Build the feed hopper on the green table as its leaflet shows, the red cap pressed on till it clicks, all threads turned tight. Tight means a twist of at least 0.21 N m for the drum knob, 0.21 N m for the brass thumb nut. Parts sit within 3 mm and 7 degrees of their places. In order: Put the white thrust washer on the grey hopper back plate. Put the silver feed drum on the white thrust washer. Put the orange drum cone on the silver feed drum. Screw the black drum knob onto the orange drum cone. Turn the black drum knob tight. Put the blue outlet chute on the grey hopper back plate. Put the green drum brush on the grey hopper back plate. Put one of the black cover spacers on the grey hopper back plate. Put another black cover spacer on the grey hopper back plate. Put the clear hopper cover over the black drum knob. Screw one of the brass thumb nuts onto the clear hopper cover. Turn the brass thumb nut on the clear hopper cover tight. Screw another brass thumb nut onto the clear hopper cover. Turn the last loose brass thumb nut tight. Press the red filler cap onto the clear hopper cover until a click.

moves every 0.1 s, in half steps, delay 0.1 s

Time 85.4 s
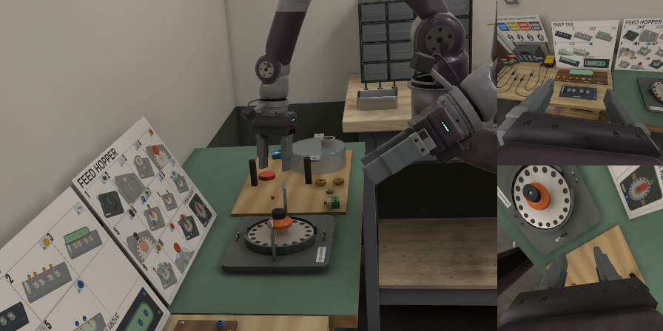C521 R501645634492599488417500556051e539527635 L531594475414551500513522597094e598506506

R503504615494530506500
R503506615494528506500
R504508613494528506500
R504510613496530507500
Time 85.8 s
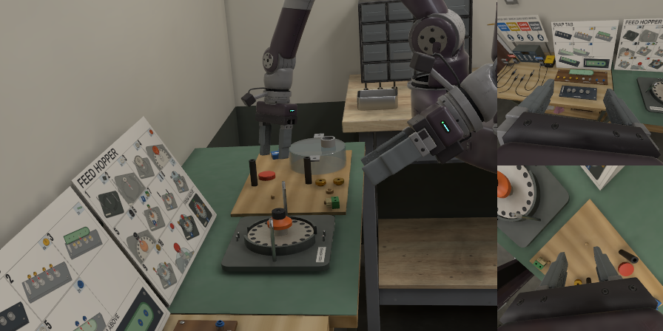C521 R502646657485598484431501572051e543531651 L531594475414551500513522597094e598506506

R503512615495530509500
R502514614495528509500
R502516614497528509500
R502518613497530508500
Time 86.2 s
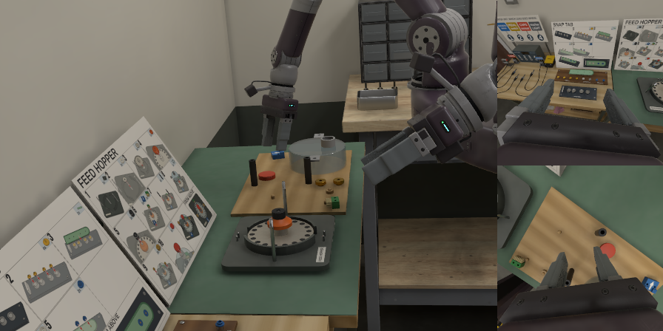C521 R502649681476596483447501585051e547538665 L531594475414551500513522597094e598506506

R502518613497530509500
R502520613497528509500
R502522614499528510500
R502522613499530510500
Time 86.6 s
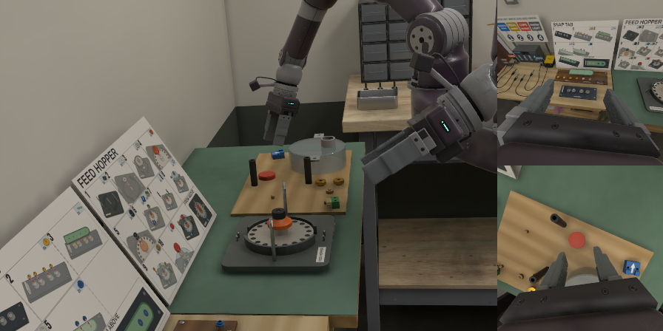C521 R502653704467593486465502594051e551548677 L531594475414551500513522597094e598506506

R502522613499530510500
R502520606501526511500
R502520596501524509500
R500520568502518507500
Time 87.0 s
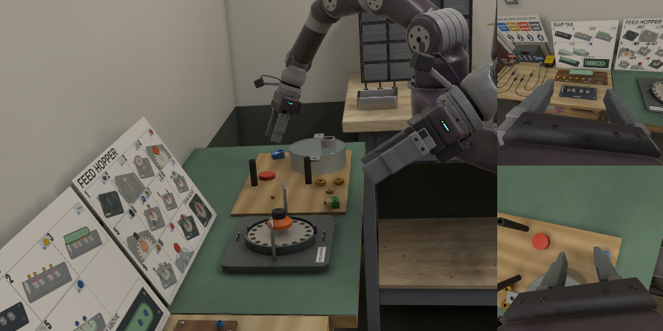C521 R503658726459591492484501599051e555562687 L531594475414551500513522597094e598506506

R501520540503512505500
R501514517
R501508504
hold
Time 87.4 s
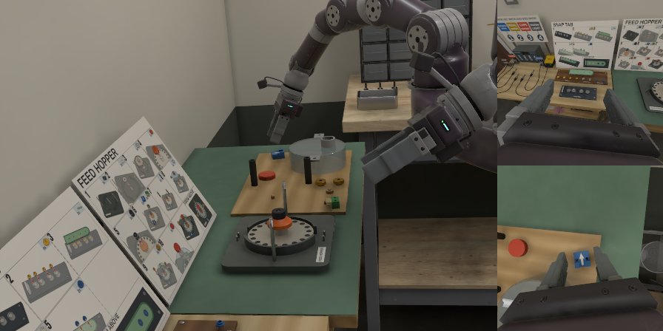C521 R503661734456590495491501600051e556568689 L531594475414551500513522597094e598506506

hold
hold
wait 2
R502496494
hold
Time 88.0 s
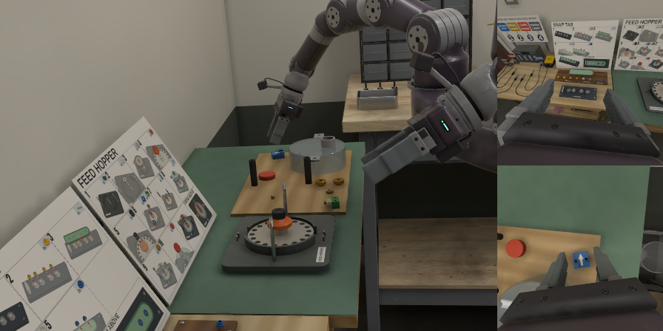C521 R503662734456590496491500600051e556568688 L531594475414551500513522597094e598506506

hold
R501498498
hold
hold
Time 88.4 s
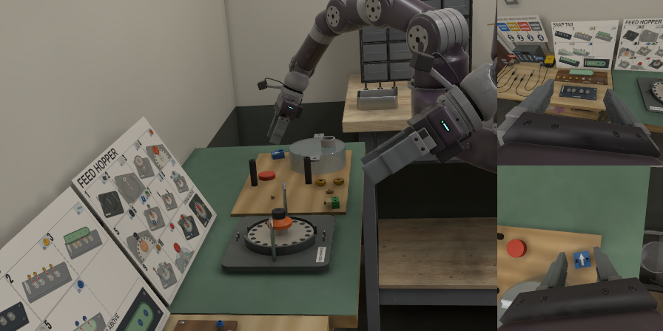C521 R503662734456590496491500600051e555567688 L531594475414551500513522597094e598506506

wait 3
R501510498
R499526497
R499538496
R499542497
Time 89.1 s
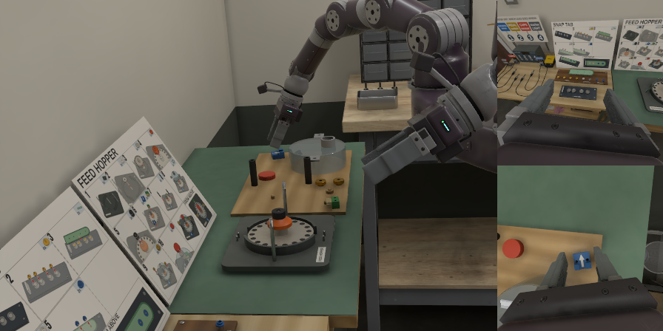C521 R502665734456590496491500600051e555570689 L531594475414551500513522597094e598506506

R501534498
R503524499
R503510499
hold
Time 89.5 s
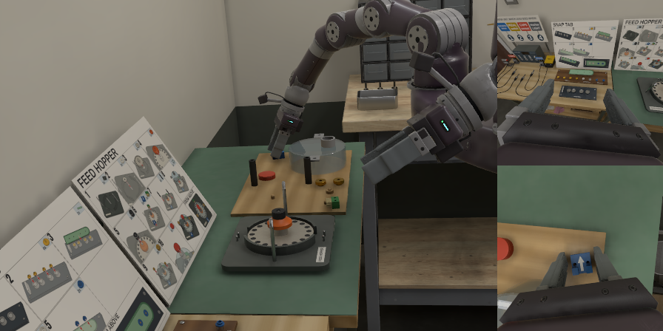C521 R502673733456590496491500600051e555577689 L531594475414551500513522597094e598506506

R501498498
hold
R501498498500500500460
R503498499500500500460
R503498499500500500465
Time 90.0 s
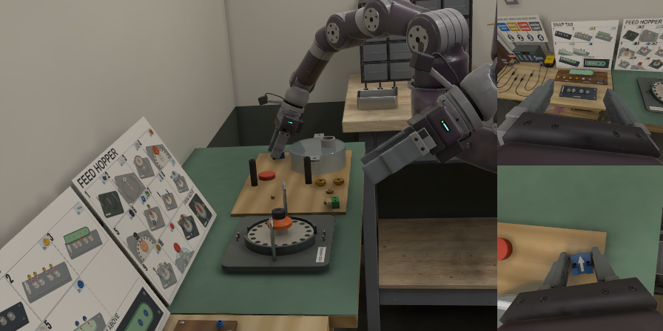C521 R502673733456590496491500600035e555578689 L531594475414551500513522597094e598506506

hold
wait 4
R501478498
R501456496
R503436486500494500500
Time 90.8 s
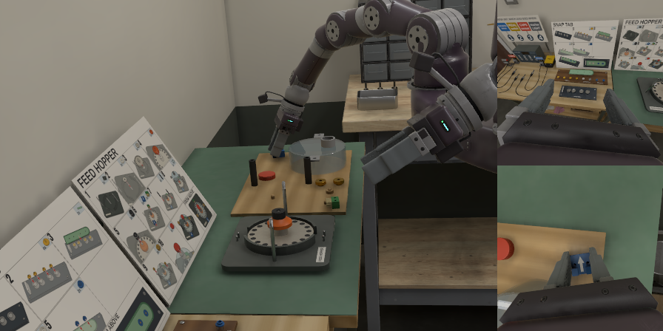C521 R502669733456590496491500600035e555574689 L531594475414551500513523597094e598506506

R504430470500484500500
R507436437501468498500
R510448406501452498500
R512460388498442499500
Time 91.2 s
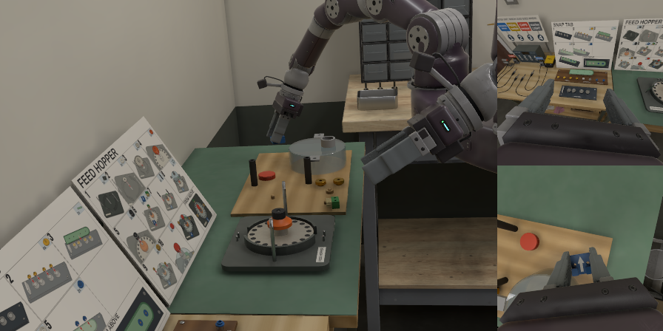C521 R503657722458590489471499596035e555558685 L531594475414551500513523597094e598506506

R514466384496438499500
R514470382496438499500
R514470382498438499500
R515472381498436499500
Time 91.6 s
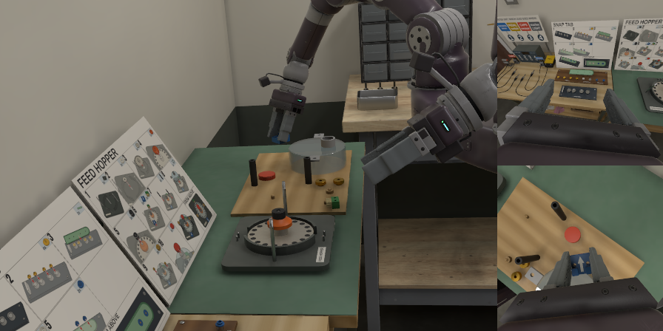C521 R506650699467590472434499575035e553547677 L531594475414551500513523597094e598506507

R517472381498436499500
R519476382498436499500
R518480384498436499500
R519484382499434497500
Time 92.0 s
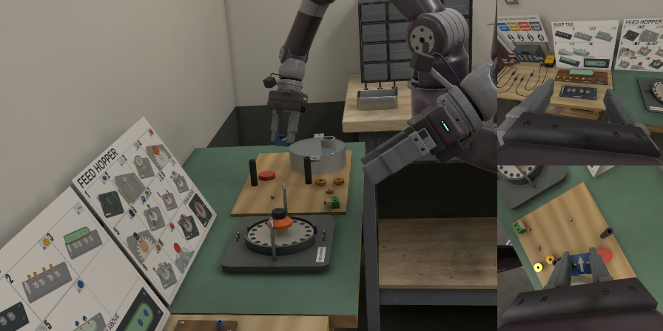C521 R509646675483590460408499539035e549539667 L531594475414551500513523597094e598506507

R518488384499436497500
R518492384498436499500
R517496386498436499500
R519502386498436499500
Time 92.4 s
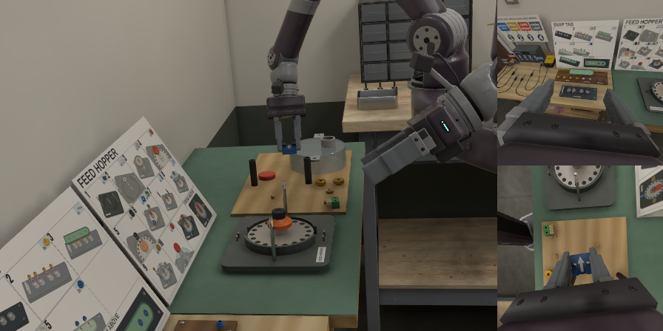C521 R512644651503590457400500494035e543535655 L531594475414551500513522597094e598506507

R519506388498436499500
R519510388498436499500
R518512390498436499500
R517516392498438499500
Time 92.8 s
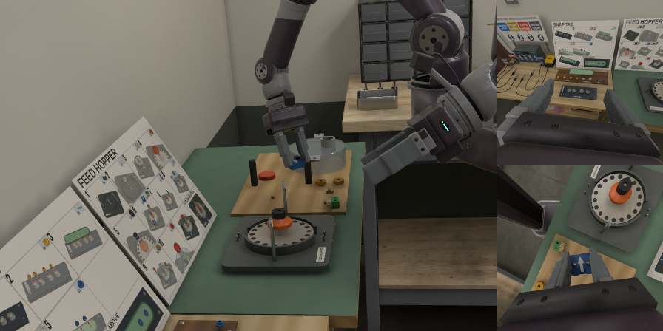C521 R515647628522590463413501450035e536535639 L531594475414551500513522597094e598506507

R517520392498438499500
R517522394497438501500
R517522394497438501500
R514522395499438502500
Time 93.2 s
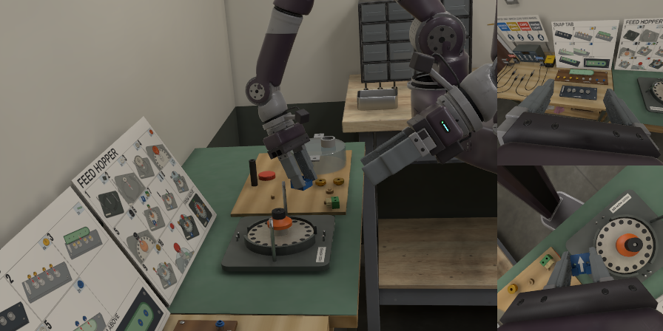C521 R518651609535590474438501421035e532537626 L531594475414551500513522597094e598506507

R514524397500440500500
R512528409498448499500
R510532427497458501500
R508540458497474501500
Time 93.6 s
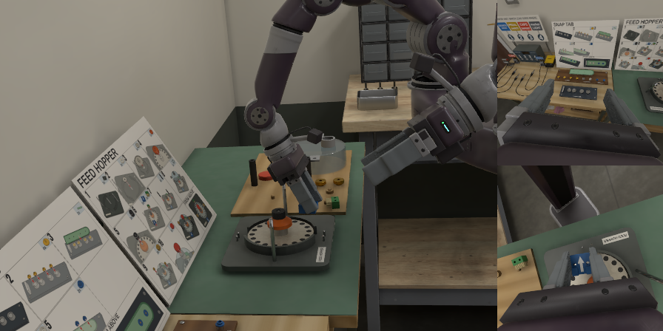C521 R520657588543590491477501403035e530545603 L531594474414551500513522597094e598506507

R503542484
R501528498
R500512500
hold
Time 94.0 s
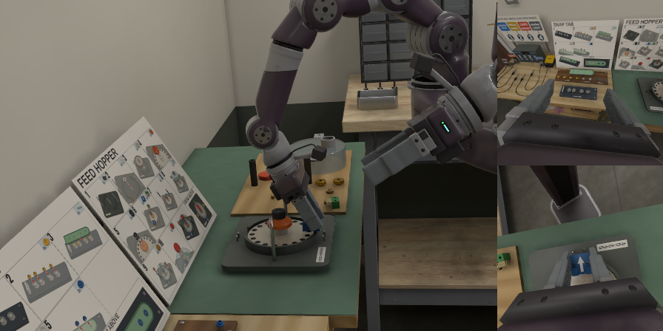C521 R521663586543590492482500402035e528551600 L531594475414551500513522597094e598506507

R502500501500498500500
hold
hold
hold
hold
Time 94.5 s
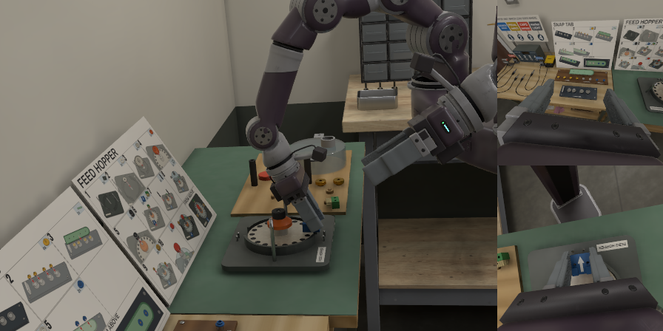C521 R521664586543590493482500402035e528551600 L531594475414551500513522597094e598506507

R501498503
R503498505
hold
hold
hold
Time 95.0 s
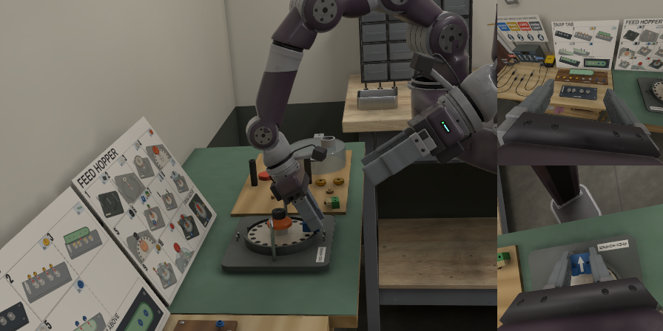C521 R521664586543590493482500402035e528551601 L531594475414551500513522597094e598506507

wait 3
R516500501
R529502501
R534504501498500499500
R525506500
R516510501
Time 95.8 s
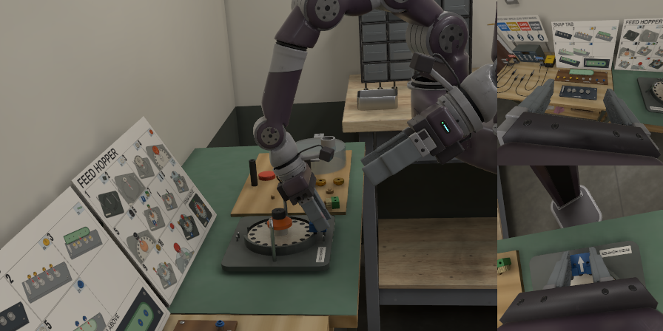C521 R525664586543590492482500402035e529550600 L531594475414551500513522597094e598506507

R506514502
R502516501
R502516501500500500500
R502516501
